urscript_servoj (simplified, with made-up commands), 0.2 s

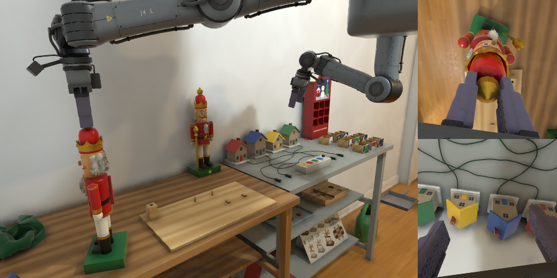R joints -8 -11 20 125 -36 -99 10, 398 -299 308, 27 -8 -96, -4 99 -9, 94. L joints 62 45 17 18 -57 -87 -109, 529 686 391, 0 0 -100, 88 -48 0, 26. Torso joints 784. Base. Camera -140 1022 520, 62 -74 -27, -78 -63 -5
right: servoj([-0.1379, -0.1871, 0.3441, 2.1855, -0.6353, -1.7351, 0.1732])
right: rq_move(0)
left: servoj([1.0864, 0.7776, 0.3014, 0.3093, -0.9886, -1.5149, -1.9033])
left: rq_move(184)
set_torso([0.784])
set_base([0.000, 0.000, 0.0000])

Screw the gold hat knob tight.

left: rq_move(130)
set_base([0.000, 0.000, -0.0003])
